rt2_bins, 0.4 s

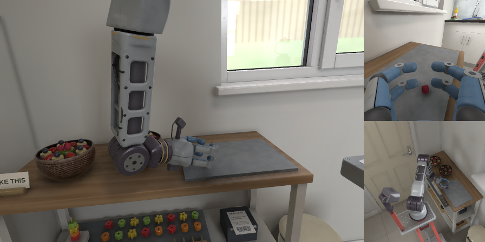R 439 -440 62, -83 -48 -27, -50 87 0, 25, tips 18 -20 130, 18 21 131, -18 21 131, -18 -21 130. Camera 559 118 329, -8 -95 -29, -99 10 -5

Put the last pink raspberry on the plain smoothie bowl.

0 127 128 110 128 128 128 204 128 128 128 128 128 128 128 128 128 128 128 128
